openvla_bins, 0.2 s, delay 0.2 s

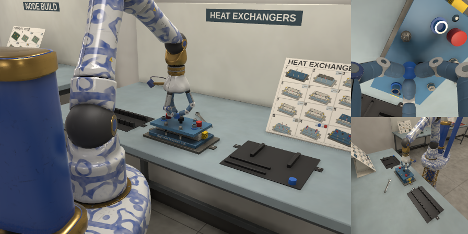R 5 -6 1143, 2 94 35, 60 -29 74, 15, tips 0 -16 132, 14 8 132, -13 7 132. Base. Camera 496, -1 -94 -35

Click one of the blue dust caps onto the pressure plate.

117 126 139 128 128 129 0 128 128 128 128 128 128 128 128 128 128 128 128
